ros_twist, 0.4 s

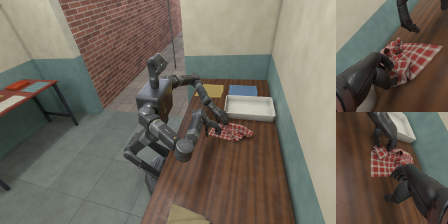R 406 -27 62, 2 -11 -99, 75 66 -6, 59, tips 15 10 124, 21 84 126, 4 84 125, -12 85 122, -27 86 109. L 463 147 21, 33 -12 -94, -77 54 -34, 29, tips 15 -27 123, 21 -70 125, 4 -70 125, -13 -65 121, -27 -67 110. Base. Camera 524 -1006 986, -33 75 -58, 94 31 -13

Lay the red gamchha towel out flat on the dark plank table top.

right_twist: {linear: {x: -0.048, y: 0.054, z: -0.015}, angular: {x: -0.03, y: 0.03, z: 0.22}}
right_gripper: {position: 0.059}
right_thumb: {thumb_x: 0.000, thumb_y: 0.000, thumb_z: 0.000}
right_index: {index_x: 0.000, index_y: 0.000, index_z: 0.000}
right_middle: {middle_x: 0.000, middle_y: 0.000, middle_z: 0.000}
right_ring: {ring_x: 0.000, ring_y: 0.000, ring_z: 0.000}
right_little: {little_x: 0.000, little_y: 0.000, little_z: 0.000}
left_twist: {linear: {x: 0.000, y: 0.000, z: 0.000}, angular: {x: 0.00, y: 0.00, z: 0.00}}
left_gripper: {position: 0.034}
left_thumb: {thumb_x: 0.000, thumb_y: 0.000, thumb_z: 0.000}
left_index: {index_x: 0.000, index_y: 0.000, index_z: 0.000}
left_middle: {middle_x: 0.000, middle_y: 0.000, middle_z: 0.000}
left_ring: {ring_x: 0.000, ring_y: 0.000, ring_z: 0.000}
left_little: {little_x: 0.000, little_y: 0.000, little_z: 0.000}
cmd_vel: {linear: {x: 0.000, y: 0.000}, angular: {z: 0.000}}
